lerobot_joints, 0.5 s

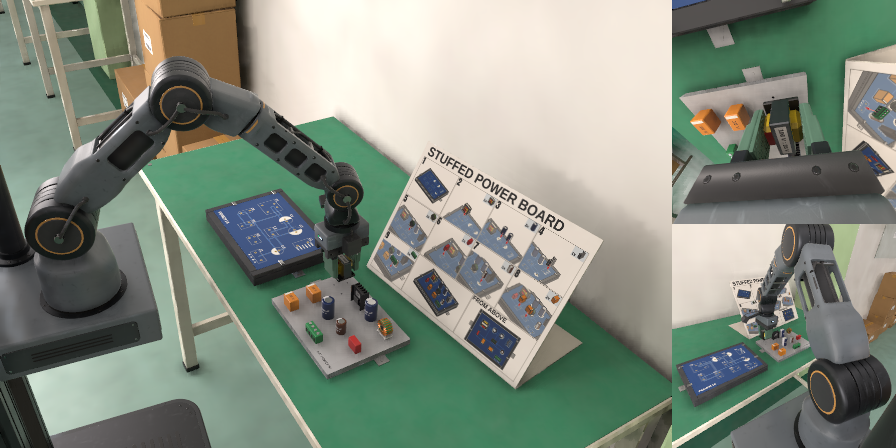R joints 11 40 94 0 46 71, 549 -98 867, 1 0 -100, 99 14 1, 38. Torso joints 478. Base. Camera 132 -1048 1703, 32 75 -58, 92 -38 1
{"j1.pos": 11.4, "j2.pos": 39.6, "j3.pos": 93.8, "j4.pos": 0.1, "j5.pos": 45.8, "j6.pos": 70.7, "grip.pos": 40, "t1.pos": 478.3, "forward.pos": 0.0, "left.pos": 0.0, "turn_left.pos": 0.0}

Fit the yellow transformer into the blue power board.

{"j1.pos": -1.3, "j2.pos": 34.0, "j3.pos": 101.2, "j4.pos": -0.1, "j5.pos": 44.2, "j6.pos": 83.4, "grip.pos": 1, "t1.pos": 478.4, "forward.pos": 0.0, "left.pos": 0.0, "turn_left.pos": 0.0}
